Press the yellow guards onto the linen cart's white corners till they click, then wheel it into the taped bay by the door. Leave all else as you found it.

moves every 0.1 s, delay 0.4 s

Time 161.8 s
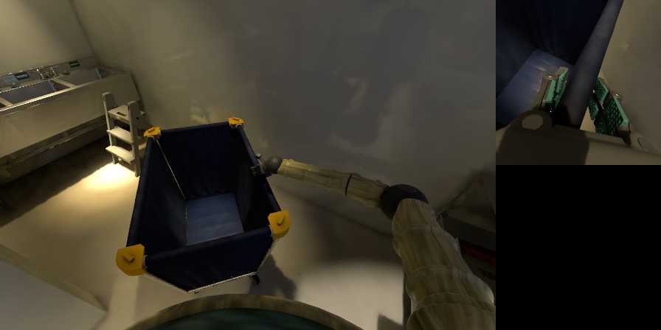C542 R515694456472573563591500541048e613618338 E505542

R499499502501497499490 B559502537
R495499501501497499490 B561502537
R495499501502498499490 B562502539
R497499500502500499490 B563502540
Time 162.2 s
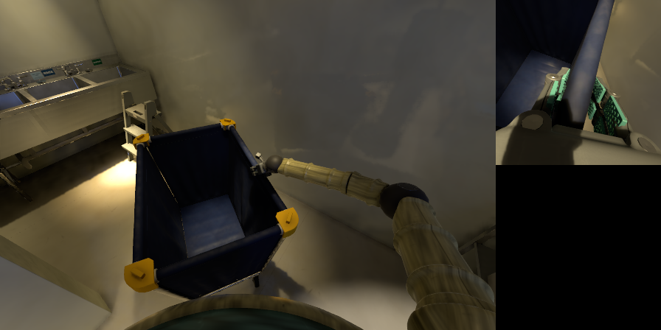C542 R515694456471574561591501542041e613617339 E505542

B565503540
B565503540
R498499504 B564502538
B563502538
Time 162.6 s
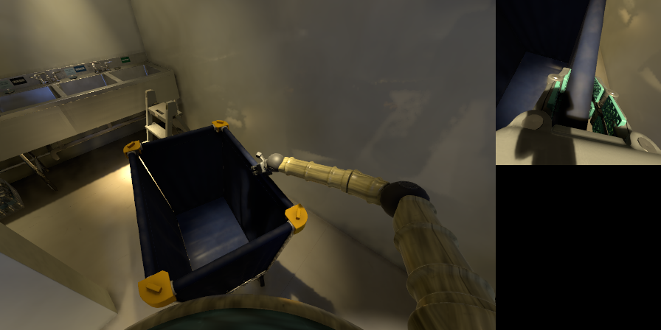C542 R515694456468574559589501546038e613616339 E505542

B561502538
B559502537
B557502535
B555502534
